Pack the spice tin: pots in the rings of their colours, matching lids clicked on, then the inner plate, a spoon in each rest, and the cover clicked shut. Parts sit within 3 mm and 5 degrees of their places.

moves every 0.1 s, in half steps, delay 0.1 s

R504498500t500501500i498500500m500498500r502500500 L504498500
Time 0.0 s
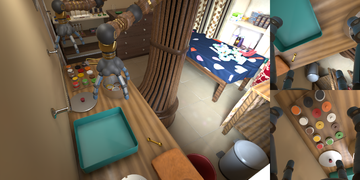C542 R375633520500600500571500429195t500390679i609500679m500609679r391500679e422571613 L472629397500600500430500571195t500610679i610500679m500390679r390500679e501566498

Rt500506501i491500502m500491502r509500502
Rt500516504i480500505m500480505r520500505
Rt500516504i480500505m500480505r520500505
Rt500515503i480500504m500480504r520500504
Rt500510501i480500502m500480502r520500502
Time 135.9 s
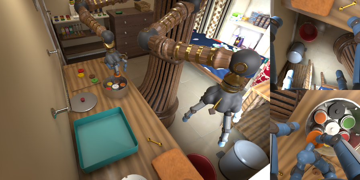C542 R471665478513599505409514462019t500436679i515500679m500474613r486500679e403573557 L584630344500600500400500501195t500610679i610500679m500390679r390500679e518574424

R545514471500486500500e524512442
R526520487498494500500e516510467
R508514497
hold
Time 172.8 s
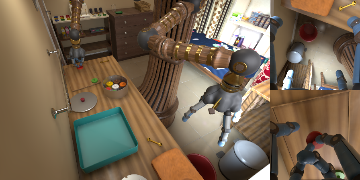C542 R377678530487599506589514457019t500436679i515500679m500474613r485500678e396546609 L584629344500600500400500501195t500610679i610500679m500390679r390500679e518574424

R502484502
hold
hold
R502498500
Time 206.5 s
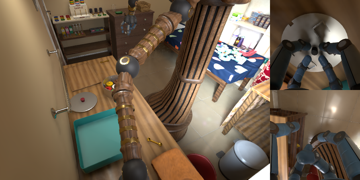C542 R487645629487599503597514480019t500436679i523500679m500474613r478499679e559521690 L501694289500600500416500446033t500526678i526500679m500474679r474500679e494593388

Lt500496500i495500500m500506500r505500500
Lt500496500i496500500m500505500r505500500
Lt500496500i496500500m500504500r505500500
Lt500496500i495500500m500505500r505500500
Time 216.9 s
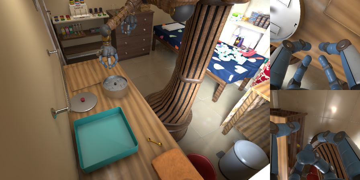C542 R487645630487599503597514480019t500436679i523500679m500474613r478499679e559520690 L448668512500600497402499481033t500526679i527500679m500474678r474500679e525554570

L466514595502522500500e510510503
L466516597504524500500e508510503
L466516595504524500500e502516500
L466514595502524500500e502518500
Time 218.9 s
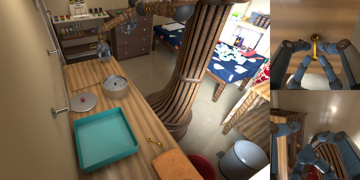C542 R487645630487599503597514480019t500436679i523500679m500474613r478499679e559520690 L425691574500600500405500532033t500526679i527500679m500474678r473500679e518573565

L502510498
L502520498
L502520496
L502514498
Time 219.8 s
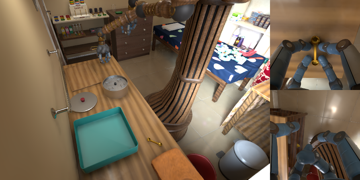C542 R487645630487599503597514480019t500436679i523500679m500474613r478499679e559520690 L425696574500600500405500532033t500526679i526500679m500474678r474500679e517577564

Lt500496500i495500500m500504500
Lt500496500i495500500m500505500r505500500
Lt500496500i495500500r505500500
Lt500496500i495500500m500505500r505500500
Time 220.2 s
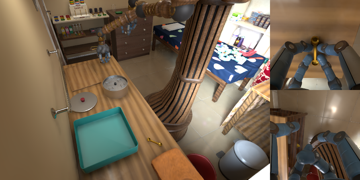C542 R487645630487599503597514480019t500436679i523500679m500474613r478499679e559520690 L425696574500600500405500532022t500521679i520500679m500479679r480500679e517577564

Lt500496500i495500500m500505500r505500500
Lt500496500i498500500m500505500r505500500
Lt500497498i494500497m500506497r506500497
Lt500488492i480500488m499518488r519500488
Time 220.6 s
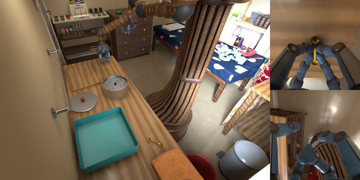C542 R487645630487599503597514480019t500436679i523500679m500474613r478499679e559520690 L425695574500600500405500532015t500517679i517500680m501483680r483500680e517577564

Lt500480486i469501478m499530478r530499478
Lt500478485i468502476m498531477r531498477
Lt500480487i470504478m497528480r526495481
Lt500483489i471502479m498528480r527497480
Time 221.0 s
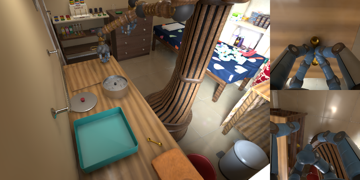C542 R487645630487599503597514480019t500436679i523500679m500474613r478499679e559520690 L425695574500600500405500532005t500512675i512498676m502488676r489503675e517577564

Lt500483489
hold
hold
L502488496
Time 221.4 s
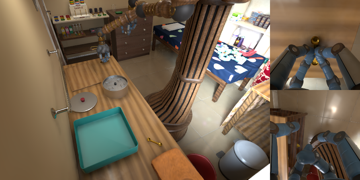C542 R487645630487599503597514480019t500436679i523500679m500474613r478499679e559520690 L425695574500600500405500532004t500512675i511498676m502488676r489503675e518577564

L502472496
L502454498e501470508
L502442498e501462508
L502448500
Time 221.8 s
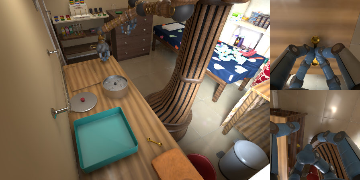C542 R487646630487599503597514480019t500436679i523500679m500474613r478499679e559520690 L425689574500600500405500532004t500512675i511498676m502488675r489503675e519570566

L502464498
L502484498
L500492498
hold
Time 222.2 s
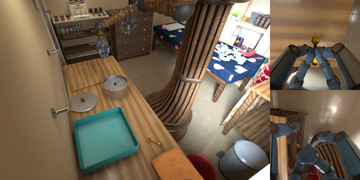C542 R487645630487599503597514480019t500436679i523500679m500474613r478499679e559520690 L425682574500600500405500532004t500512675i511498676m502488675r489503675e520568567

hold
L507488487500506500500
L515480471500512500500
L525476452500520500500
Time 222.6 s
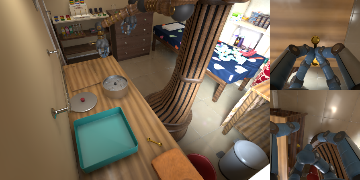C542 R487645630487599503597514480019t500436679i523500679m500474613r478499679e559520690 L426681572500600500406500535004t500512675i511498676m502488675r489503675e522566568

L533480433500528500500e521474512
L538484422500534500500e515474510
L541484418500536498500e517480508
L541484418500536498500e512486505
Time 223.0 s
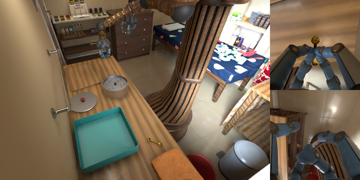C542 R487645630487599503597514480019t500436679i523500679m500474613r478499679e559520690 L433677558499600500417499555004t500512675i511498676m502489675r489503675e527560570

L541488414498536500500e514490505
L541486414498536500500e508490503
L543486416498536498500e506490503
L541488416498536498500
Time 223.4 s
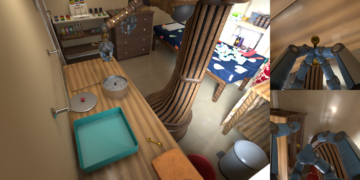C542 R487645630487599503597514480019t500436679i523500679m500474613r478499679e559520690 L442674539500600500435499576004t500512675i511498676m501489675r489503675e530556572

L541488416500536500500
L541486416500536500500
L541488414498536498500e492506497
L541490414498536498500e490508497
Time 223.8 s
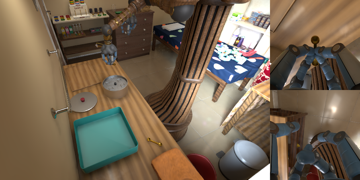C542 R487645630487599503597514480019t500436679i523500679m500474613r478499679e559520690 L450672524499600501455499589004t500512675i511498676m501489675r489503676e530557572

L541490416500536500500e488516495
L541490416500538500500e486518495
L541488416498538498500
L541490414498536498500t500483488
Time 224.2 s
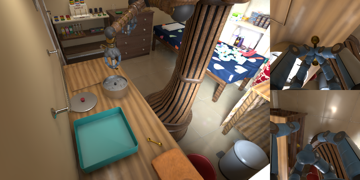C542 R487645630487599503597514480019t500436679i523500679m500474613r478499679e559520690 L458670505499600501482499598004t500512675i511498676m501489675r489503676e528559571

L541492414500536500500
L543492416500536500500
L541494418498536498500
L536500423500532498500
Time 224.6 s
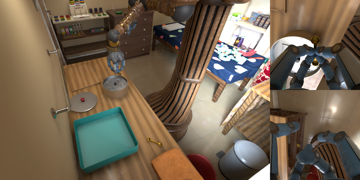C542 R487645630487599503597514480019t500436679i523500679m500474613r478499679e559520690 L468667485500600500514500599004t500512675i511498676m501489675r489503676e522569567

L533506435500526500500e470536479
L523514454500518500500
L513520473500510500500
L507514487498504498500
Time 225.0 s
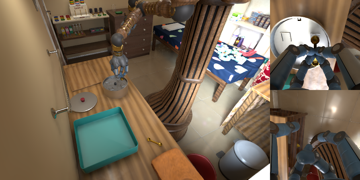C542 R487645630487599503597514480019t500436679i523500679m500474613r478499679e559520690 L474670473500600500531500595004t500512675i511498676m501489675r489503676e516576563

hold
L502498498500500500500
hold
hold
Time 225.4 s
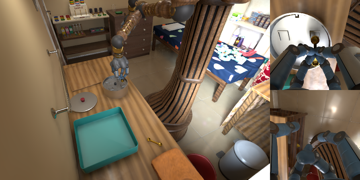C542 R487645630487599503597514480019t500436679i523500679m500474613r478499679e559520690 L475671472500600500532500595003t500512675i511498676m501489675r489503675e517577563

L500506498504500502500
L500512496508502505500
L503514494512502505500
L503514494512502503500
